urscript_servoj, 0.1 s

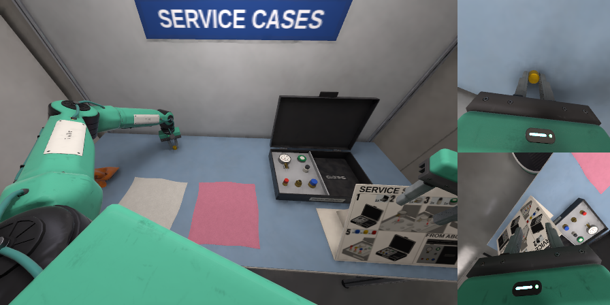R joints 119 65 -97 130 -68 97 -94, 405 -277 361, 0 0 -100, 34 94 0, 48. L joints 88 58 -121 63 -75 60 -136, 621 599 19, 0 0 -100, -68 74 0, 22. Torso joints 720. Base. Head 23 46. Camera 129 32 662, 64 27 -72, 39 -92 0
servoj([2.0749, 1.1387, -1.6874, 2.2762, -1.1875, 1.6920, -1.6486]) # right
rq_move(143) # right
servoj([1.5286, 1.0184, -2.1188, 1.0965, -1.3058, 1.0394, -2.3821]) # left
rq_move(203) # left
set_torso([0.720])
set_base([0.000, 0.000, 0.0000])
set_head([0.3979, 0.7989])

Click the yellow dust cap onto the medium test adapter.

servoj([2.0746, 1.1394, -1.6876, 2.2778, -1.1882, 1.6913, -1.6480]) # right
servoj([1.5765, 1.0318, -2.1396, 1.1251, -1.3080, 1.0599, -2.3706]) # left
rq_move(221) # left
set_base([0.000, 0.000, -0.0005])
set_head([0.3962, 0.7988])
